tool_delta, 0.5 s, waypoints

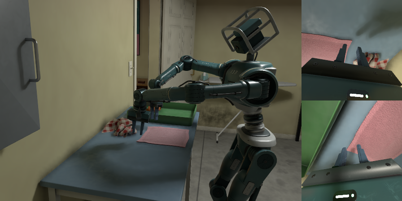R 31 498 1517, 0 99 -11, 58 -9 -81, 32. L -60 498 1278, -8 99 13, -97 -11 23, 31. Base. Camera 561, 0 25 97, 100 -2 0

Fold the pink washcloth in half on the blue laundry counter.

R472488503495498430503 L490507502519498501503
